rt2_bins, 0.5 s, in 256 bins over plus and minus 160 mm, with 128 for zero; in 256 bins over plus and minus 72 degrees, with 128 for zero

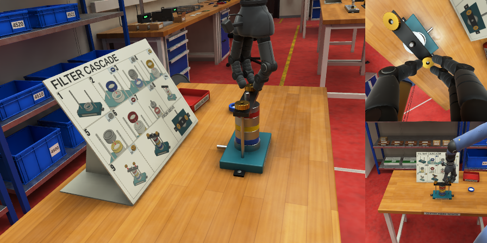R 769 -132 1014, 0 0 -100, 29 -96 0, 19, tips 0 -20 175, 15 23 178, -15 21 179. Base. Camera 1040 574 1254, -11 -90 -41, -98 16 -9

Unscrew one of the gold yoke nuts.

0 127 126 128 128 128 212 247 128 128 128 128 128 128 128 128 128 128 128 128
